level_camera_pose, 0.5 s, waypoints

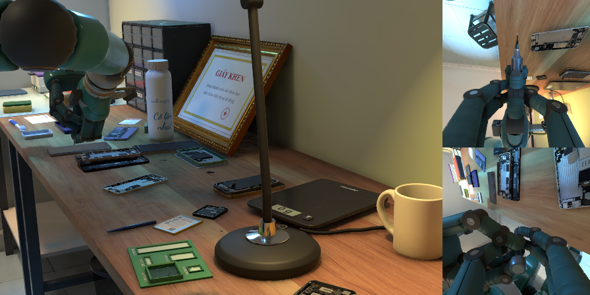R -291 258 1199, -43 66 61, 35 75 -56, 5, tips 0 -11 145, 12 11 146, -12 11 146. L -283 239 1188, 37 70 -61, 85 1 53, 4, tips 0 10 145, 12 -13 146, -12 -10 146. Base. Camera 391, -1 25 97, 100 2 0
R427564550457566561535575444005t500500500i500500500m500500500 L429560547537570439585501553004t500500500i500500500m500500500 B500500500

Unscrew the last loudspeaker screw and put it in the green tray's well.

R427565550457566562535575444000t500520489i500484493m500484493 L429560547537570440585501553017t500509500i500492500m500492500 B501500500
